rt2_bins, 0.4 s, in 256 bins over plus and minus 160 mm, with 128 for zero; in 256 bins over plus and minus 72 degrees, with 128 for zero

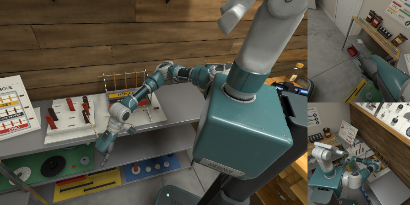R 432 67 62, -13 6 -99, 41 91 0, 0, tips 54 100 78, 23 47 56, 5 45 53, -12 42 47, -29 43 47. Base. Camera 146 370 760, 23 -71 -67, -93 -37 7

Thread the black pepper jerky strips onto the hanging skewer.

0 154 111 127 128 128 128 255 128 128 128 128 128 128 128 128 128 128 128 128 128 128 128 128 128 128
